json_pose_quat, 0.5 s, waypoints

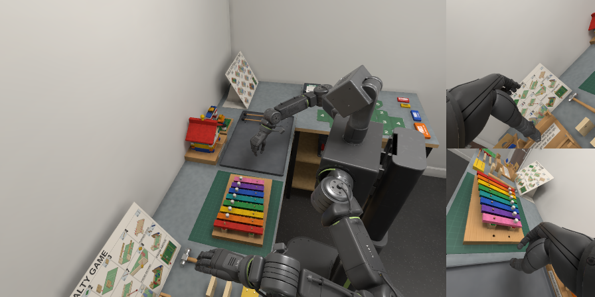R 443 -161 916, -3 5 -100, 45 89 3, 12, tips 13 22 104, 13 56 105, 5 36 62, -8 34 56, -18 33 50. L 280 552 1180, 35 0 -94, -94 0 -35, 81, tips 13 10 103, 18 -89 104, 3 -90 105, -11 -90 102, -24 -88 86. Base. Camera 94 803 1845, 38 -65 -66, -89 -45 -7
{"right": {"position": [0.443, -0.161, 0.916], "rotation": [0.019, -0.233, -0.972, -0.022], "gripper": 0.012, "thumb": [0.013, 0.022, 0.104], "index": [0.013, 0.056, 0.105], "middle": [0.005, 0.036, 0.062], "ring": [-0.008, 0.034, 0.056], "little": [-0.018, 0.033, 0.050]}, "left": {"position": [0.280, 0.552, 1.180], "rotation": [0.124, -0.695, 0.697, -0.125], "gripper": 0.081, "thumb": [0.013, 0.010, 0.103], "index": [0.018, -0.089, 0.104], "middle": [0.003, -0.090, 0.105], "ring": [-0.011, -0.090, 0.102], "little": [-0.024, -0.088, 0.086]}, "base": [0.000, 0.000, 0.000]}

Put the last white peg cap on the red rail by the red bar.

{"right": {"position": [0.416, -0.364, 0.910], "rotation": [-0.007, -0.288, -0.957, 0.008], "gripper": 0.014, "thumb": [0.013, 0.020, 0.105], "index": [0.013, 0.059, 0.106], "ring": [-0.008, 0.033, 0.055]}, "left": {"position": [0.280, 0.551, 1.180], "rotation": [0.125, -0.695, 0.697, -0.125]}}
